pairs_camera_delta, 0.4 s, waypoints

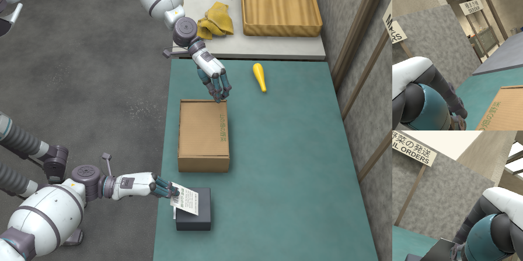R -74 190 1118, 76 38 52, 63 -25 -73, 0, tips 22 52 153, 25 69 154, 9 54 82. L 76 -119 1301, 27 83 48, -62 -23 75, 0, tips 21 -49 153, 30 -64 154, 6 -63 154. Base. Camera 1168, 0 -58 -81

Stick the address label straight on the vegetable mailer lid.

R: position x=+17 y=-69 z=-20 rotation rx=+0.1 ry=+0.3 rz=-0.9 thumb thumb_x=+0 thumb_y=+4 thumb_z=-1 index index_x=+0 index_y=-4 index_z=-1 middle middle_x=+0 middle_y=+1 middle_z=-1 | L: position x=+0 y=+0 z=-1 rotation rx=+0.0 ry=+0.0 rz=-0.1 thumb thumb_x=+1 thumb_y=-2 thumb_z=-1 index index_x=-1 index_y=+2 index_z=+0 middle middle_x=+0 middle_y=+0 middle_z=+0 | base forward=+0 left=+0 turn_left=+0.0
